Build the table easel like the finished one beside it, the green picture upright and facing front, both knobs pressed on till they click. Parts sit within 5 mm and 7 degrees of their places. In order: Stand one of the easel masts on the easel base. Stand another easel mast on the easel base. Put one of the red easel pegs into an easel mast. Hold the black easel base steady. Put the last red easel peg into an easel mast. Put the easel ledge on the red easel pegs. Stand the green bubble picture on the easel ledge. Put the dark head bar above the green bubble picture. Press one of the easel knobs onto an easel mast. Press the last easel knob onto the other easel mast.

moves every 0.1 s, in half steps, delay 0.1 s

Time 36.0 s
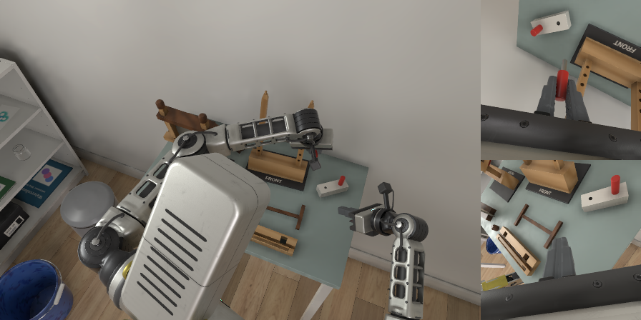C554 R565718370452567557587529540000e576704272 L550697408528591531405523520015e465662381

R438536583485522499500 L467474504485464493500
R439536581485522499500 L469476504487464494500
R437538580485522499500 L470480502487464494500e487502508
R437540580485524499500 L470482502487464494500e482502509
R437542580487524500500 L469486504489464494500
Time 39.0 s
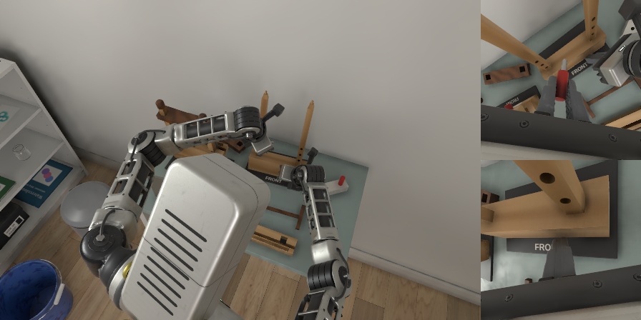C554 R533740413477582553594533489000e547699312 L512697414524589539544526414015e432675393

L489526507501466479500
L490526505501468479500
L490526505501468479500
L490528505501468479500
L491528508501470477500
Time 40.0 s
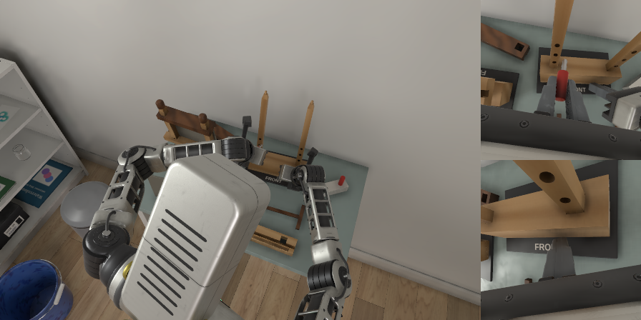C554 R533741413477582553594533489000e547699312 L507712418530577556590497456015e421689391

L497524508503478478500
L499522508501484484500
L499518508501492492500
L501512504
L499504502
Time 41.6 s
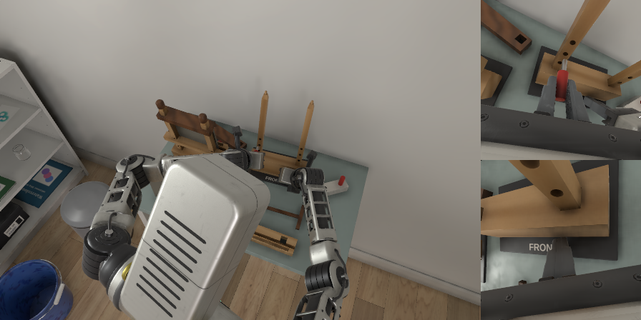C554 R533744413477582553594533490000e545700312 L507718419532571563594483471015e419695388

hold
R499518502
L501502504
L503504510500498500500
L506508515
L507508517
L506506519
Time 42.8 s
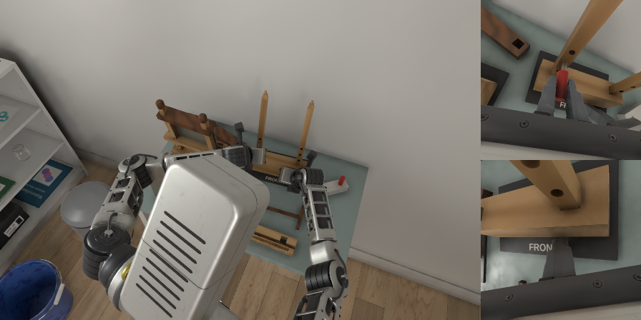C554 R533744413477582553594533490000e545700312 L508720424532571563594482472015e420695388

L506506521
hold
hold
hold
L505506516
L506506521
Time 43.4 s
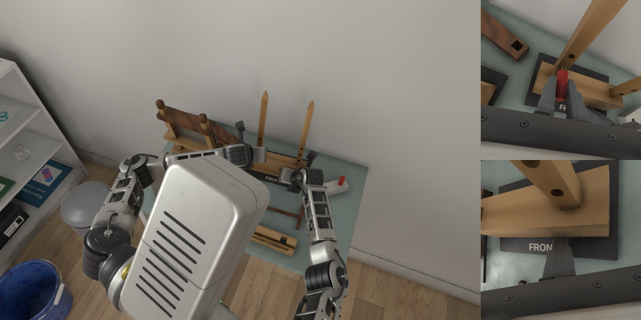C554 R533744413477582553594533490000e545700312 L509720426532571563595482472015e421695389

L507506523
L507506523
L507508523
R500518500 L505508523
L504506518
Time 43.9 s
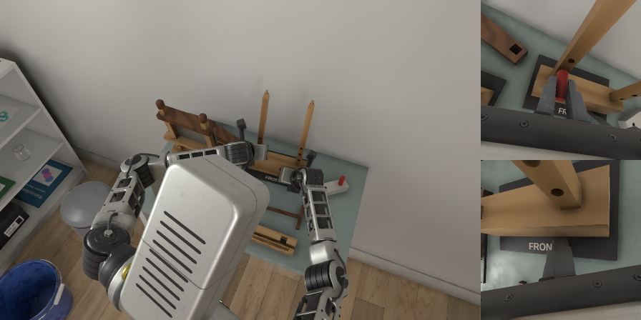C554 R532744413477582553594533490000e545700312 L510720428532571563594482473015e422695389

hold
hold
L501504509
L501502504502500501519
hold
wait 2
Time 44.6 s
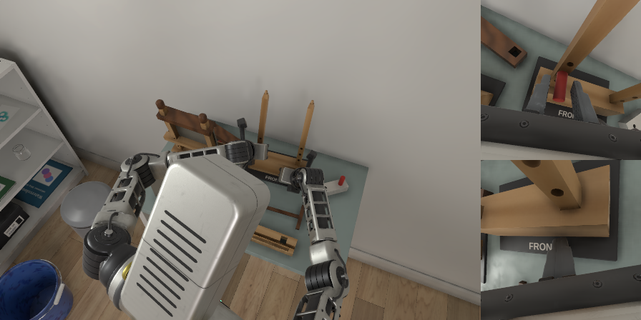C554 R532744413477582553594533490000e546700312 L510720429532571563594483472034e422695389

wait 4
L501504503
hold
L501504503
hold
hold
R500500500 L494490492
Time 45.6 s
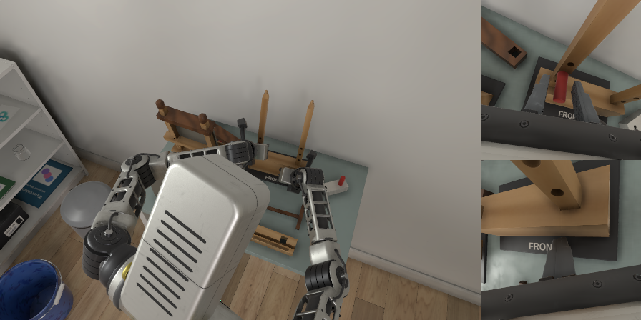C554 R532744413477582553594533490000e546700312 L510721430532571563594483472034e422695389

R500480500 L488478479
R500454500 L485464470
R500440500 L481458464
R501456496502496494500 L472456459502504507500
R503474492502488488500 L464460458504508514500
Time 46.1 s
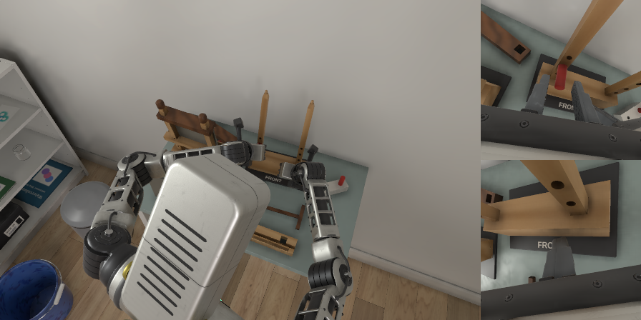C554 R532736413477582552594533490000e547697313 L507714424532571563594483472034e420693389

R501486484502480482500 L465474465507510522500
R501488477501474477500e513504487 L472496478510514527466
R501494471503472473500 L482520492509516530500
R500498468503470473540 L490538505508518532500
R500502468502470475540 L497552516510518533500
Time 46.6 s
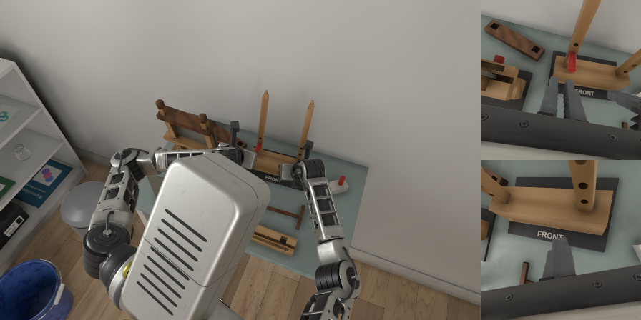C554 R533732408482585550598516508000e551697310 L499710416525572565592504461000e417689390

R502502469501470477539 L501562522508518532500
R502504469501470477500 L506572525508518532500
R504504470502470475500 L507574530508518532500
R506504470502468475500 L509576530506518532500
R507502473501468477500 L508572526505518529500
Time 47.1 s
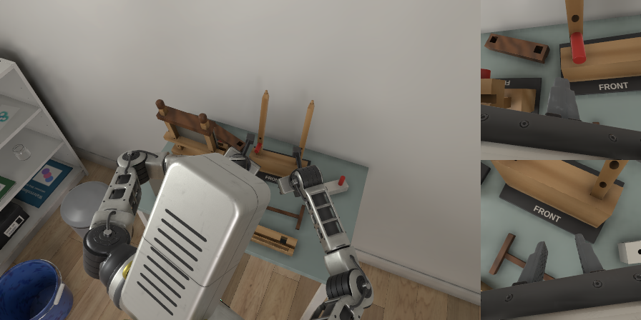C554 R533732400488587548593493535042e557698305 L500727422514572568578534448000e420692390

R506502475501470477500 L505556516503514522500e517504499
R508502475499470477500 L499536510501508515500
R512502477499468477500 L499516504502504507500
R511502479499468478500
R513502481499468478500
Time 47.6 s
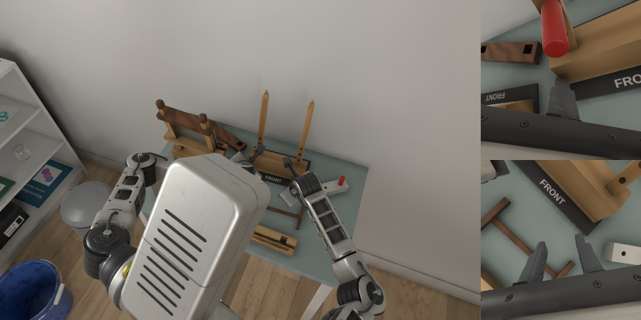C554 R535733393494589546575474560042e563696301 L500739426508572569565549442000e424693389

R515500482501468479500
R518500485501468479500
R517500487499468478500
R518498489499468477500
R520496490501468477500
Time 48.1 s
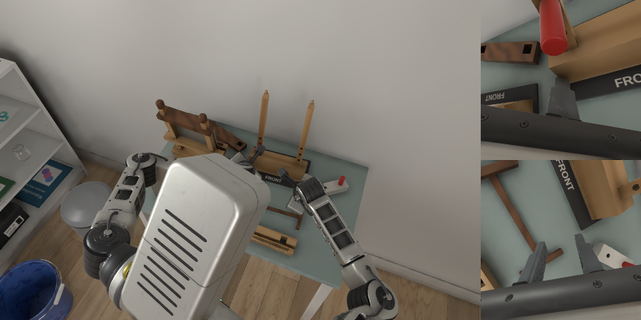C554 R539733388499590544547461579042e567694298 L500740426508572569565549442000e424693389

R524496491501468479500
R525496494499468478500
R527494496499468478500
R524494498499468478500
R527494501499468478500
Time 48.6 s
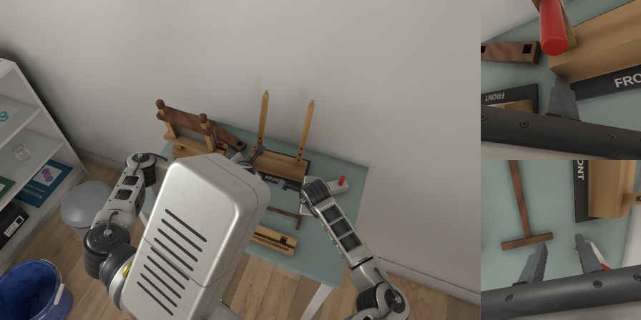C554 R546732386504589545513455588042e571690295 L500740426508572569565549442000e424693389

R528494503499468477500
R530494504499468477500
R532490506499468478500
R533490507499468478500
R533490509499468477500
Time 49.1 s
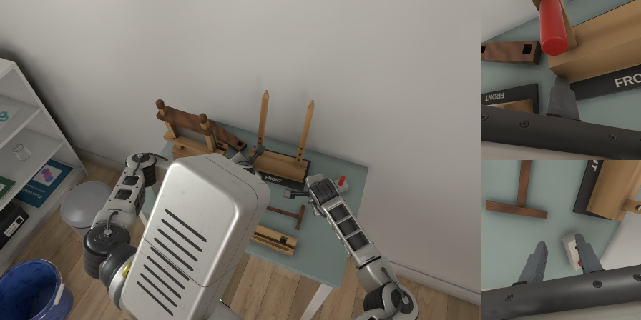C554 R553730387509588546477457587042e573685294 L500740426508572569565549442000e424693389

R534488512498470476500
R535488514498470476500
R535488516498470476500
R535488516498470476500
R536486519498468476500
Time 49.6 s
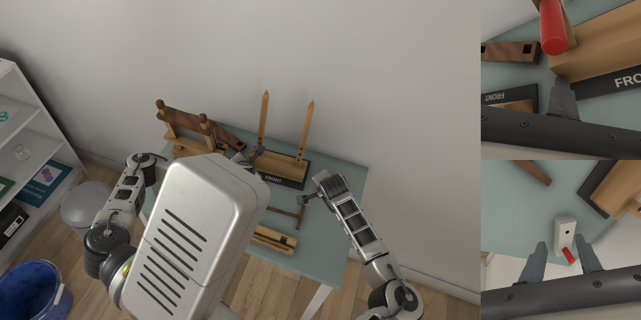C554 R563727390515587547445468577042e574681294 L500740426508572569565549442000e424693389

R536488519498470476500
R535488520498470474500
R531488521498470474500
R529490520496472473500
R524492517496474475500
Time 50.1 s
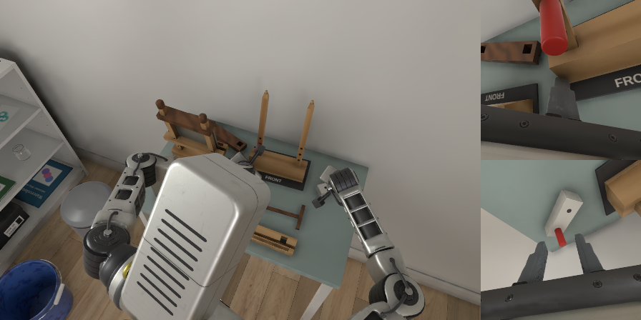C554 R572723395521584550420485558042e573677296 L500740426508572569565549442000e424693389

R515496511498480480500
R508500507498486487500
R503500503
hold
hold
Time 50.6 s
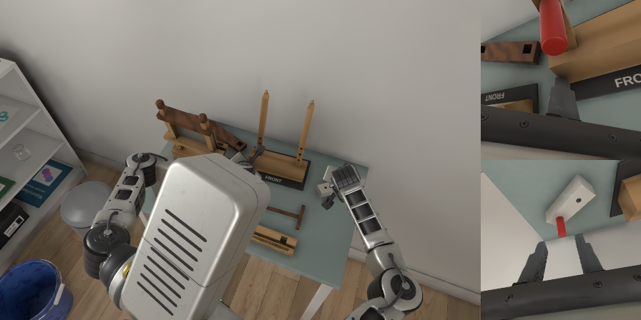C554 R576722398525582552410500544042e572675298 L500740426508572569565549442000e424693389

hold
hold
hold
L500498500
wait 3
R503514510 L500510500499500502500
R508528520 L501520498
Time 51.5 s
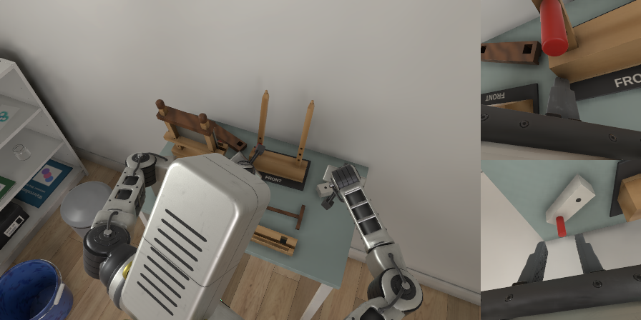C554 R576722398525582552410500544042e572675298 L500739426508572569565549442000e424693389

R511544529500498500500 L503524499
R514552532 L502522501
R513548530 L501520503498502499500
R513540525 L501522504
R510530520 L501520504
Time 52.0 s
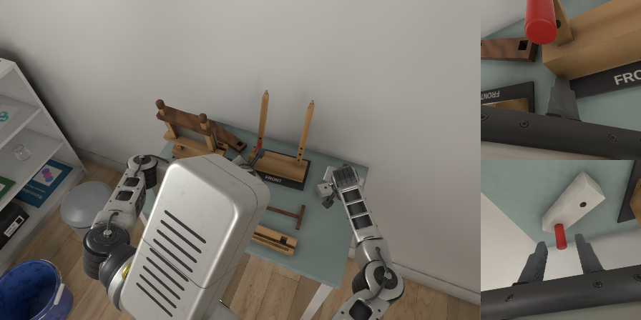C554 R579733405525582552410500543042e566681304 L501743426508572569565549442000e425695389

R506522515
R503512510
hold
hold
R499502502500500500460
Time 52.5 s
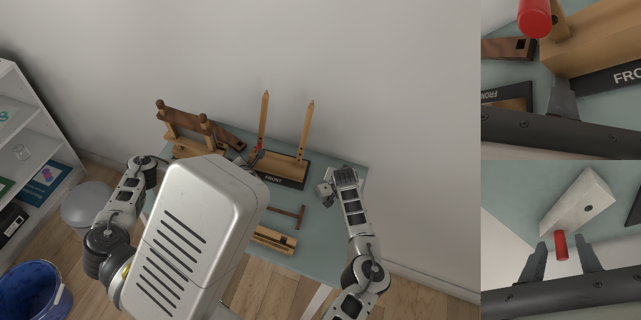C554 R580737407525582552410500543042e562683308 L501744425508571570565549442000e425695389

R502502501500500500460
R502502501500500500467
hold
hold
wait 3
R501504504
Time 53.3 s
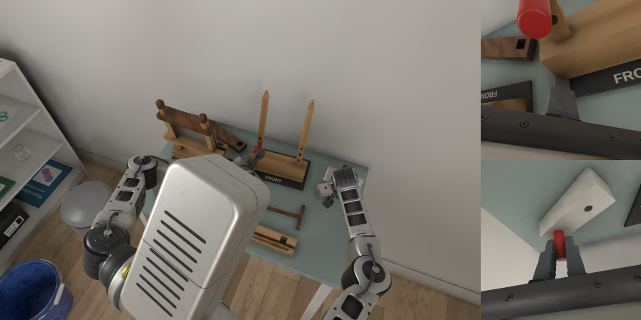C554 R580737407525581553410500543014e562683307 L501744425508571570565549442000e425695389

hold
R501504504
hold
hold
R501490504
R501476504
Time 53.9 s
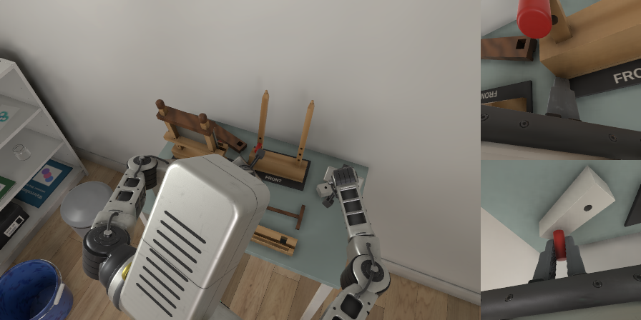C554 R580737408525581552410500543014e562683308 L501744425508571570565549442000e425695389

R501464503
R500464500499500502500
R502470501499504504500
R501476503500506506500
R502482501502514513500
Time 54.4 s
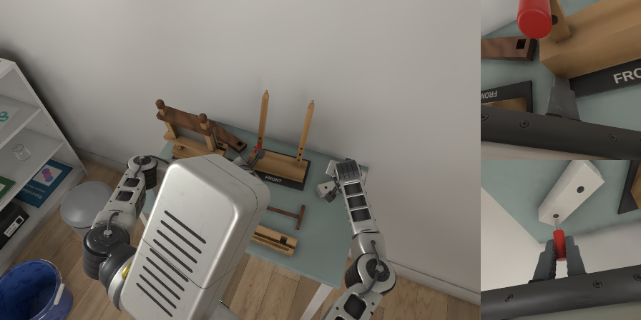C554 R580729408525582552410499544014e563678308 L501744425508571570565549442000e425695389

R503482499504522518500
R503482497505526523500
R500480494506526525500
R499480491506528525500
R497482490504528525500
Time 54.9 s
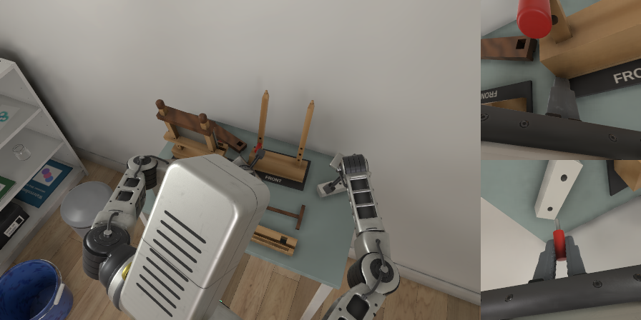C554 R581723407520583551422482560014e565676307 L501744425508571570565549442000e425695389

R497482490504530525500
R497482490504530525500
R494482492505528523500
R495482490505528523500
R492484491505530523500
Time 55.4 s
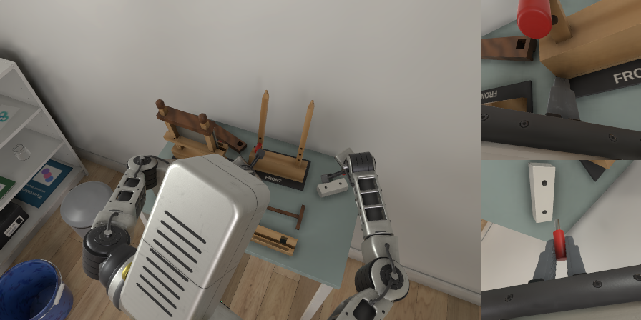C554 R579717403515585551447463576014e568675304 L501744425508571570565549442000e425695389

R494486492504530525500
R492488493502530524500
R490488492505530523500e508506490
R490488492505530523500e508508488
R492490493505530523500
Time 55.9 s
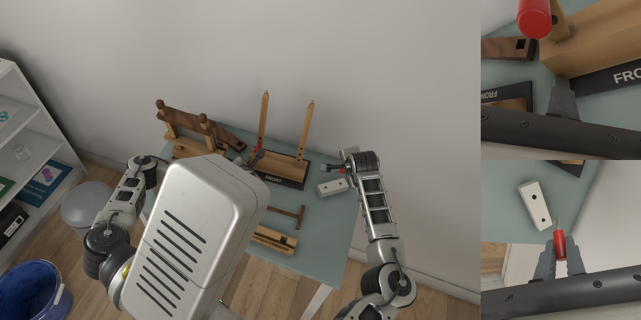C554 R577712401511585552479451585014e570675301 L501744425508572569565549442000e425695389

R489492494503530522500
R487492496503528522500
R487492496504528525500
R487494496504530525500
R487494496505530523500
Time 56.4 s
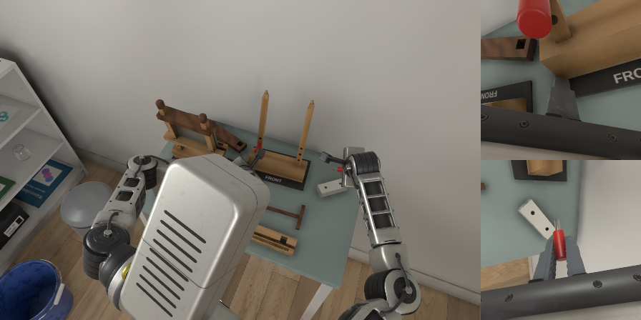C554 R574709399507585553514447583014e572676299 L501744425508571570565549442000e425695389

R486496497505530523500
R485498499505530523500
R485498499504530525500
R485498499504530525500
R483500501504528525500
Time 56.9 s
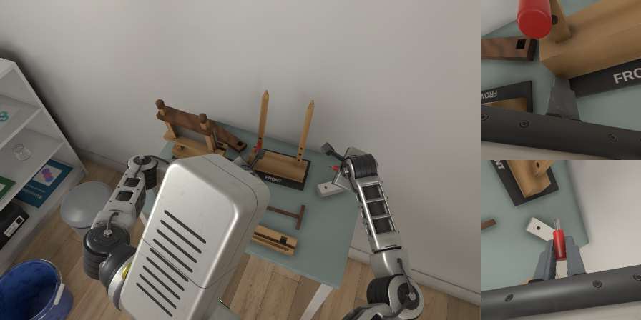C554 R570708397504583556547449572014e573678297 L501744425508571569565549442000e425695389

R482500502505528523500
R482500502507528523500
R482504502506528525500
R482504504504528527500
R480504504504528525500
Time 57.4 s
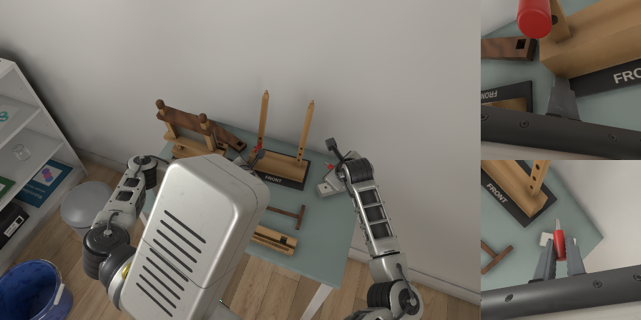C554 R565707397501580560575460553014e574681295 L501744425508571570565549442000e425695389

R479506506506528525500
R481506506506528527500
R481506506506526527500
R478508507506526527500
R478510507506526527500
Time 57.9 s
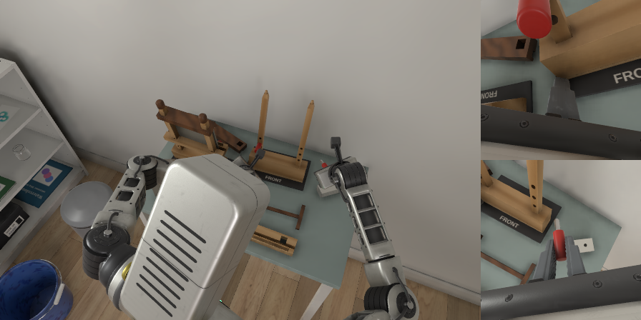C554 R559708398498577564593478530014e573685295 L501744425508571569565549442000e425695389

R478510509506526527500
R478510509506524527500
R477512511505524529500
R477512511505524529500
R479512512505524529500
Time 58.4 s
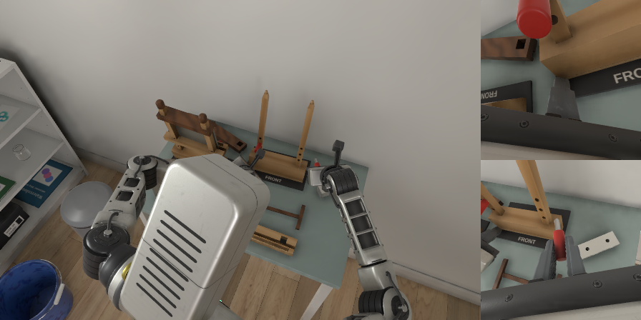C554 R553710400494572569600502506014e571691294 L501744425508571570565549442000e425695389

R479514512505524529500
R477514513505522529500
R477516513504522531500
R478516516504522531500
R478514516506522532500
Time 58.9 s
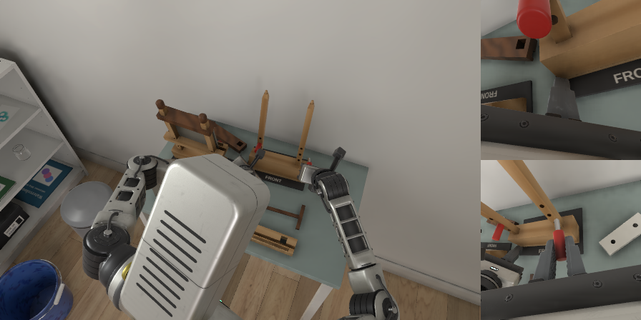C554 R547713403490566574594530485014e568698295 L501744425508571570565549442000e425695389

R478516516506520532500
R480516516504520531500
R481516519504518531500
R483516518506518534500
R486514516504518533500
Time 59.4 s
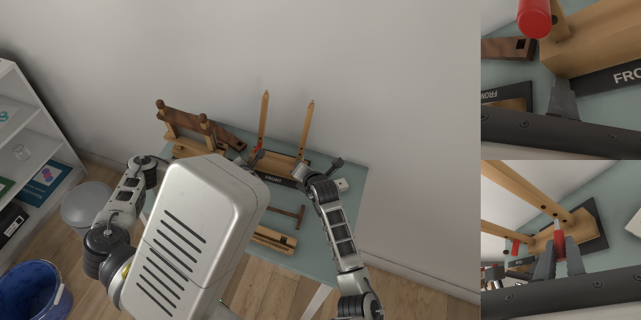C554 R541717407487559580577556471014e562705295 L501744425508571569565549442000e425695389

R489512515504516531500
R491508514502512524500
R496506511501508515500
R499502508502504507500
hold
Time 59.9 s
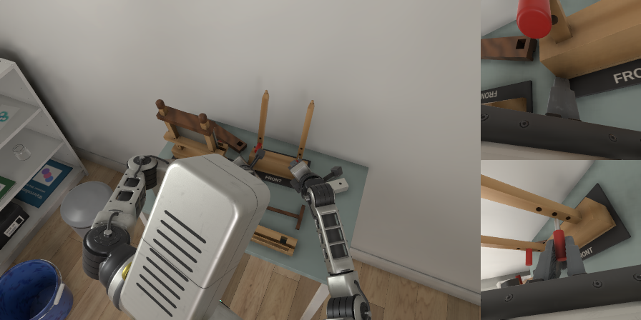C554 R538719410483552584557574465014e557710296 L501744425508571570565549442000e425695389

hold
hold
R503502505499498502500
R503502510
R506502515500498500500
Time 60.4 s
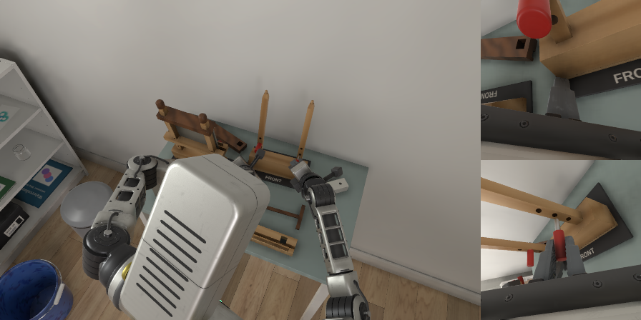C554 R539719411482551584556575466014e557710296 L501744425508571570565549442000e425695389

R505504516
R505504516
R506504515
R506506515
R507506517
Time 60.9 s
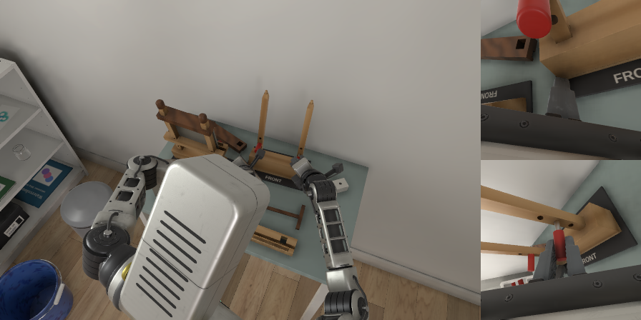C554 R539719414482551584556575466014e556709298 L501744425508571570565549442000e425695388

R507506517
R506508519
hold
R503506510
R504506508498500499500
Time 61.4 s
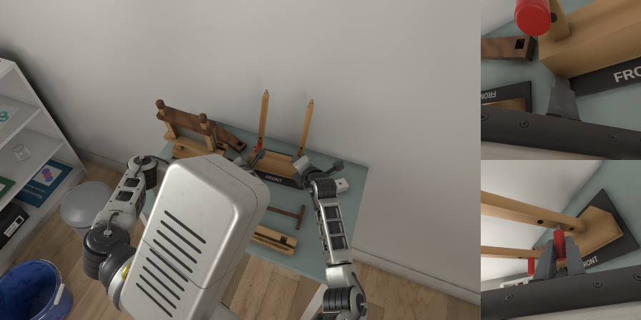C554 R540719416482551584556575466014e555708300 L501744426508572569565549442000e425695388

hold
hold
R504506512
R505508516
R506508519
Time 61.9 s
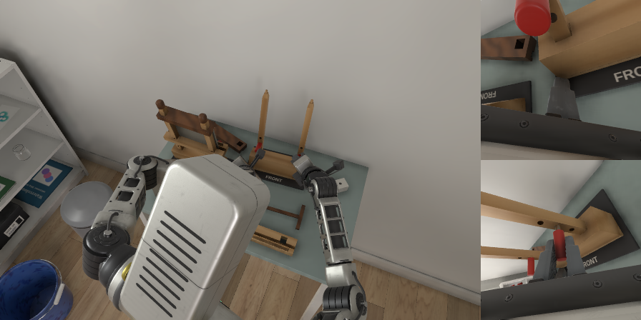C554 R540719417482552583557575466014e555707301 L501744426508572569565549442000e425695388

R507508522
R507508522
R506508519
R506508515
hold
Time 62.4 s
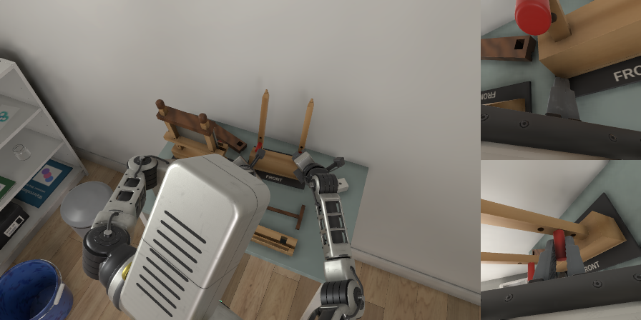C554 R542720420481552583557575466014e554705303 L501744426508572569565549441000e425695388

hold
R503506505
R503504503500502500519
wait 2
R499500502
hold
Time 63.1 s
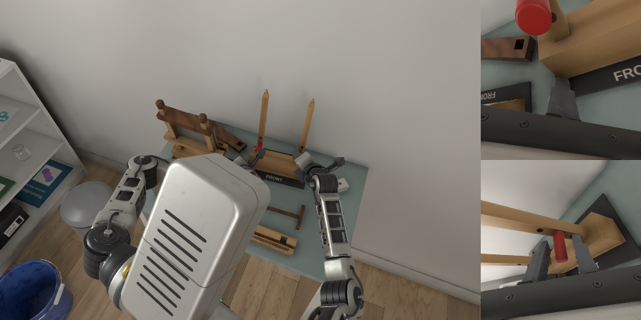C554 R542720420482552584556575466033e554705303 L501744426508572569565549441000e425695389

hold
R500502500
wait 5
R500502500
hold
hold
hold
R502492488 L496494505
R505484474 L496476505499500502500
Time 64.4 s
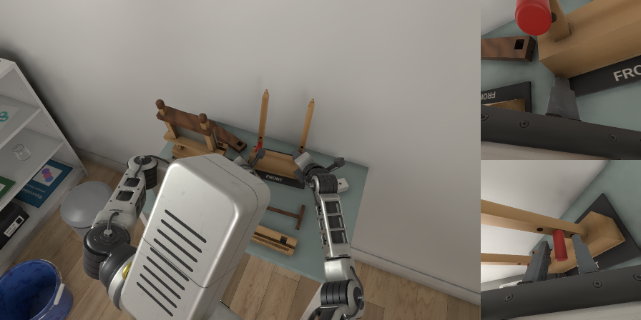C554 R542720420482552584556575466033e554706303 L501744426508572569565549441000e425695389

R509476461 L496452505
R512472453497500501500 L498442499
R522476440491502508500 L499438489494498494500
R531482426482506515540 L503436473486496485500
R537490415476508521540 L503434454480494478500
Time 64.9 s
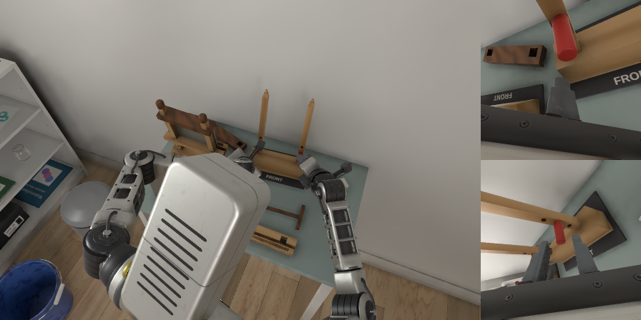C554 R545714409481554582554575463033e561707295 L500733426509573567565547441000e423691390

R541498410473510523530 L508432439477492475500
R542508413471512522500 L511432430476492477500
R537512415471512522500 L512436426476492477500
R531516420471514522500 L514440429474492478500
R526516424472514520500 L512446434475492481500
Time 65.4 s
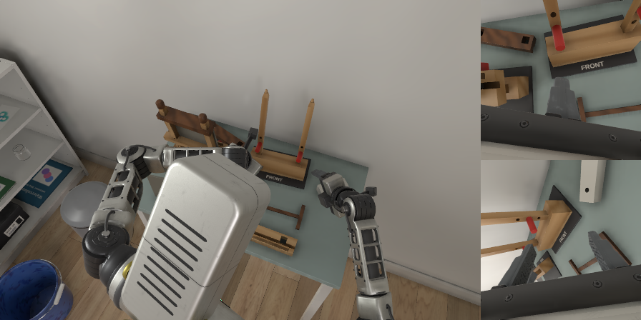C554 R555714386477567570535573441078e570707281 L502715409521583552576519438000e421687391

R519518431472514520500 L508460450482494485500
R514520435471516518500e510502472 L506476468486496491500
R508520439471516518500e506504477 L503488486493498496500
R502518444471518516500
R494520449471518516500
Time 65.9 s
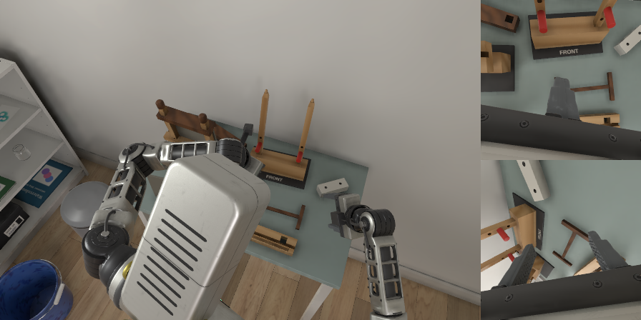C554 R559719367473579555513560421078e574707272 L504705398529587540580501441000e423685392

R486518453471518516500
R480518459472520514500
R474518464473520512500
R468518470473520512500
R460516476473520512500
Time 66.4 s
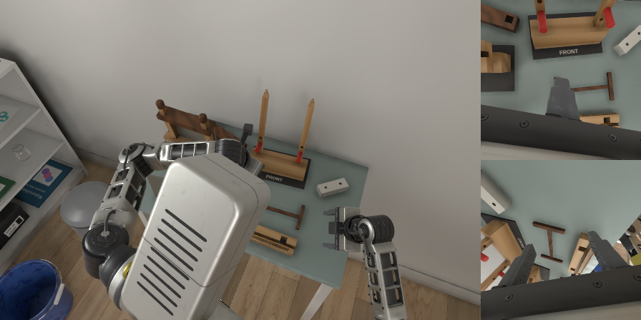C554 R555723355470587539490538408078e574708269 L504705398529587540580501441000e423685392

R454516480473520512500
R452514486471520511500
R450514492471520509500e490500528
R451512496474520508500e497490527
R465510497481516506500e502486518
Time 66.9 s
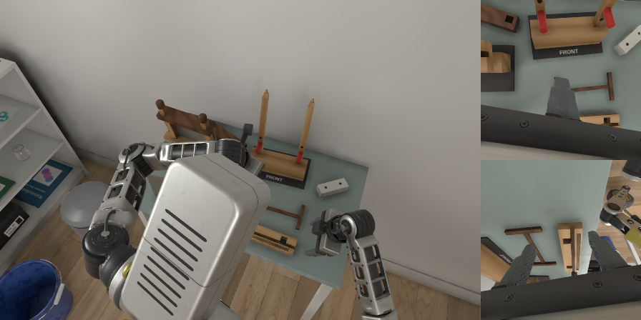C554 R543728350467592522469511406078e572709274 L504705398529587540580501441000e423685392

R482508498486510504500e502490511
R492504499
hold
R500500500500500500500
hold
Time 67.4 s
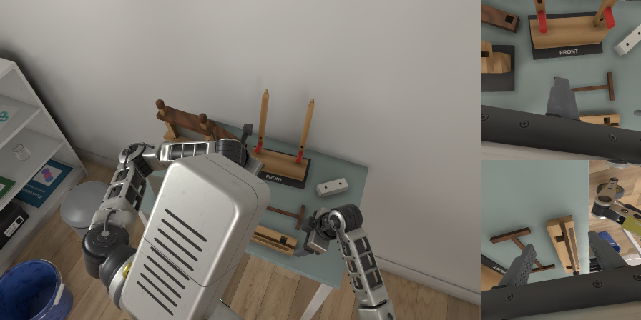C554 R538729350465593514461500408078e572707277 L504705398529587540580501441000e423685392

R500502500
R495514503
R488530504
R483548507
R478558507
R480554508
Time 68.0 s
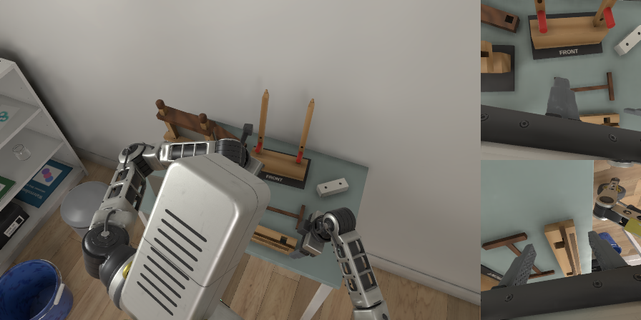C554 R535737351465593514461500408078e571709277 L504705398529587540580501441000e423685392

R485544508
R490530505
R490522503
R495512503
hold
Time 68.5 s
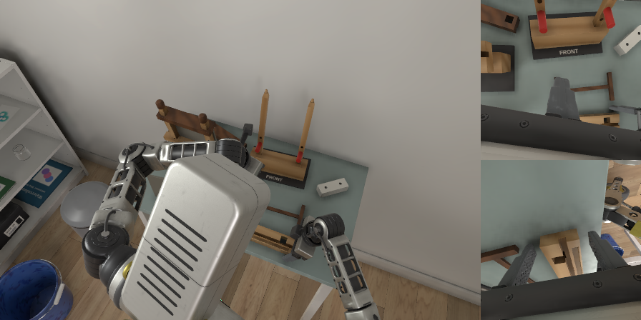C554 R531746352465593514461500408078e568713277 L504705398529587540580501441000e423685392

hold
R501500498500500500460
R501500498500500500460
R500500500500500500460
R500498500500500500490
